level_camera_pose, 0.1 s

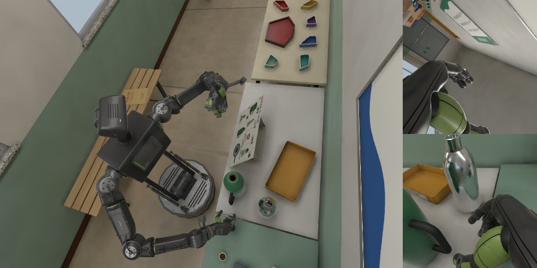R -111 1184 124, 19 70 69, 96 1 -27, 35, tips 15 12 125, 15 82 126, 6 43 74, -10 40 66, -22 39 59. L -71 554 427, -13 -93 -35, -10 -34 94, 75, tips 15 -2 125, 24 -92 125, 6 -92 125, -10 -40 66, -21 -39 60. Base. Camera 1327, -19 87 45, 98 21 0
R472796281519570569596501473035t500500500i500500500m500500500r500500500l500500500 L482638357487407465490466594075t500500500i500500500m500500500r500500500l500500500 B500500500

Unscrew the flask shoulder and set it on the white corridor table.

Ri501501500m500501499 L498639357517404476499476597075m500501500
